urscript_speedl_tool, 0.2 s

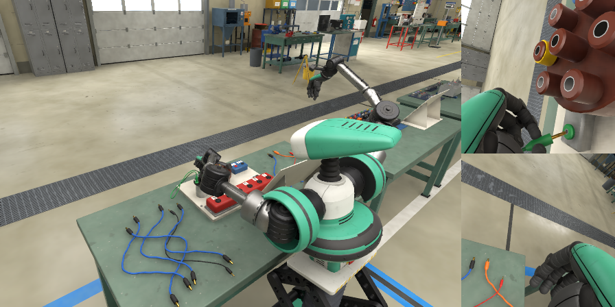R 445 456 1474, -1 100 1, -28 -1 96, 27, tips 15 26 124, 21 68 126, 4 68 125, -12 69 122, -28 71 109. L -135 848 1299, -45 89 3, 2 4 -100, 0, tips 18 -35 106, 19 -56 108, 6 -45 62, -10 -43 56, -22 -42 51. Base. Camera 917, 2 48 88, 100 -4 0

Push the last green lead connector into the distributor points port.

speedl(in_tool([0.000, 0.000, 0.000, 0.00, 0.00, 0.00]), a=5) # right
rq_move(181) # right
set_thumb([0.000, 0.000, 0.000]) # right
set_index([0.000, 0.000, 0.000]) # right
set_middle([0.000, 0.000, 0.000]) # right
set_ring([0.000, 0.000, 0.000]) # right
set_little([0.000, 0.000, 0.000]) # right
speedl(in_tool([0.006, -0.001, 0.014, 0.00, 0.00, 0.00]), a=5) # left
rq_move(255) # left
set_thumb([0.000, 0.000, 0.000]) # left
set_index([0.000, 0.000, 0.000]) # left
set_middle([0.000, 0.000, 0.000]) # left
set_ring([0.000, 0.000, 0.000]) # left
set_little([0.000, 0.000, 0.000]) # left
set_base([0.000, 0.000, 0.00])
